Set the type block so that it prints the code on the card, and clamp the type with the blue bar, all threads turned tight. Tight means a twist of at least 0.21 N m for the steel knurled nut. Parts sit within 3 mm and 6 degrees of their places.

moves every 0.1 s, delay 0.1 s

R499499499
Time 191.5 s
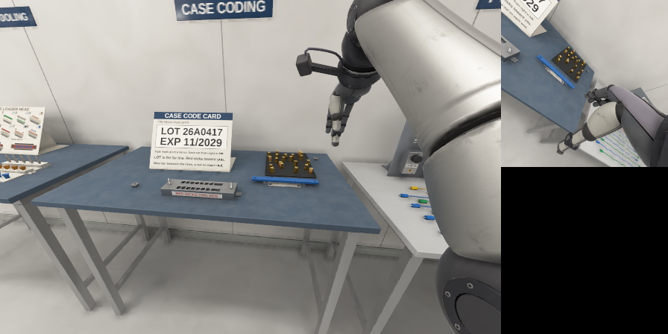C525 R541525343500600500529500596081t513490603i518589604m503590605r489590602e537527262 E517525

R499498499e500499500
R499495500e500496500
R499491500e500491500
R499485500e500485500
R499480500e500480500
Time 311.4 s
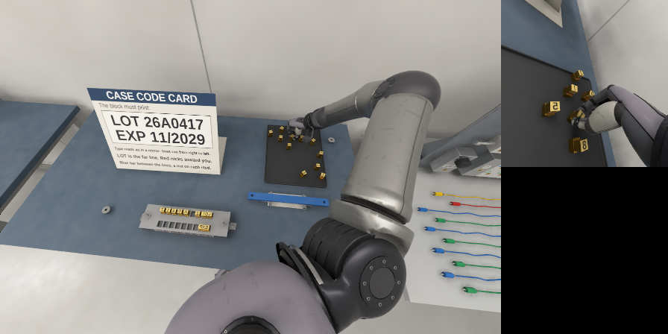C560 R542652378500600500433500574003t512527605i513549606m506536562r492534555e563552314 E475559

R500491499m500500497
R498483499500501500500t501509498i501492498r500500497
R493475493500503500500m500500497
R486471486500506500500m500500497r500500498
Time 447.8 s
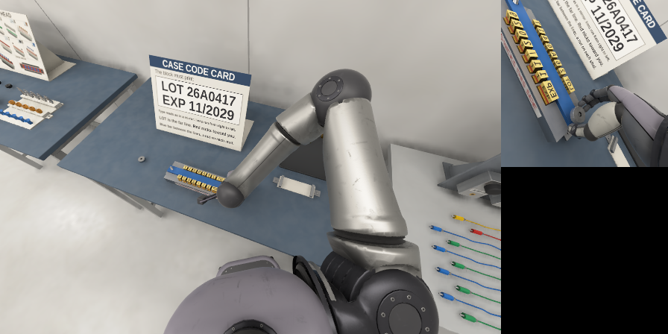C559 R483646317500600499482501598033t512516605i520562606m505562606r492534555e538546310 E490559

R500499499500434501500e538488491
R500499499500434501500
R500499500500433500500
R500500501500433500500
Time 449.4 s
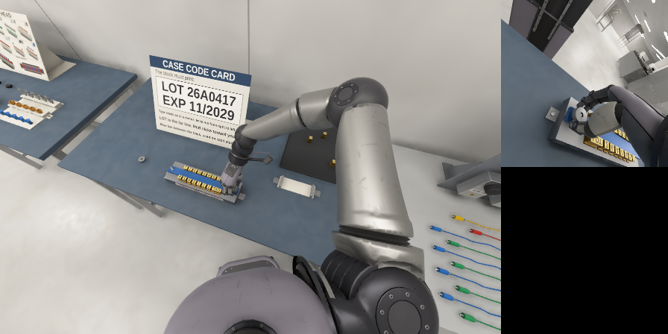C559 R483646316501600500438500421023t512522604i520557605m505558605r492534555e544552312 E490559

R500499499500545500500
R500499500500556500500
R500499500500563500500t501510498r500500498
R500499500500565500500r500500498
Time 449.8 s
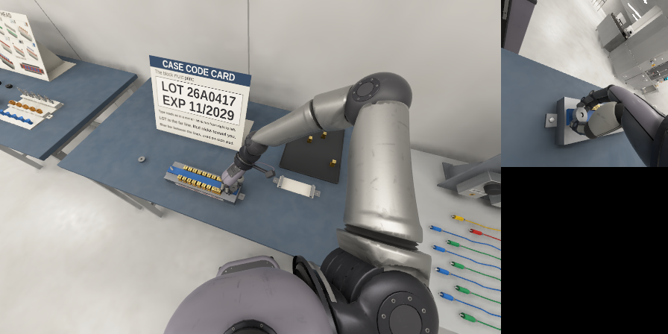C559 R483646316500600499403500475021t512523604i520556605m505557606r492534552e551547309 E490559

R500499500500566500500r500500498
R500499501500566500500r500500498e491490498
R501499501501565499500
R501499501501565499500r500500498
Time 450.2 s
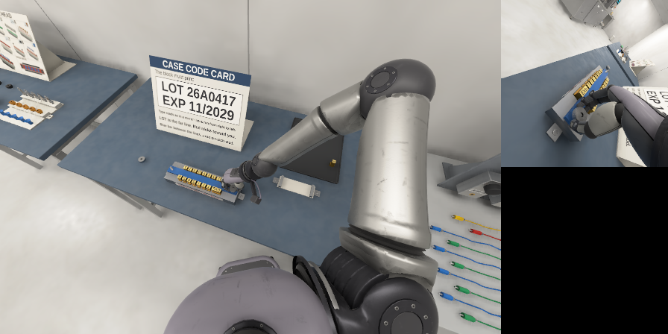C559 R483646316499600498410500544021t513522604i520556605m505557606r492534550e548543308 E490559

R501500500501565499500e471510508
R502500500501565499500
R502500500500565499500t500511497r500501499
R502499500500565499500e465521507
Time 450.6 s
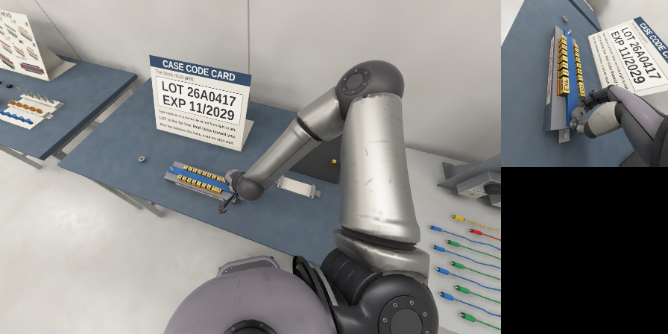C559 R483646316499600499479501598021t514522604i520556605m505556605r492534548e537547311 E490559

R502499500501565499500
R502500500501565499500
R502500499500565499500m500495498r500501499
R502499499500565499500
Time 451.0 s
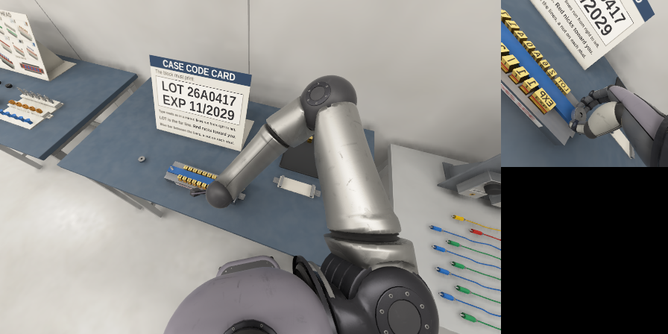C559 R483646317499600500547501588021t514521604i520555605m505555605r492535548e527555312 E490559

R502499499500565500500
R502499499500565500500
R502500499500565500500
R502500499500565499500
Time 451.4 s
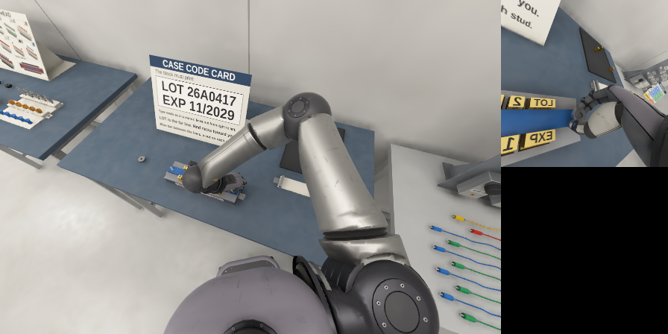C559 R483646316499600501598501517022t513521604i520555605m505555605r492536547e523563313 E490559

R501500499500565500500
R501499499500565500500
R501499499500565500500e520516504
R501500499500565500500
